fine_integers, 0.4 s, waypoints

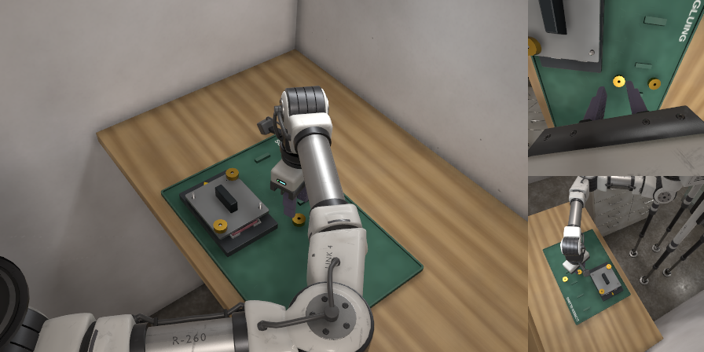R 720 206 69, 0 0 -100, 86 52 0, 35. Base. Camera 399 -345 819, 29 62 -73, 91 -41 1
72004,20629,6887,-15428,-27361,3,3545,0,0,0

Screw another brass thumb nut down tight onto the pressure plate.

72710,20519,2135,-13837,-28186,33,3545,-11,-8,0
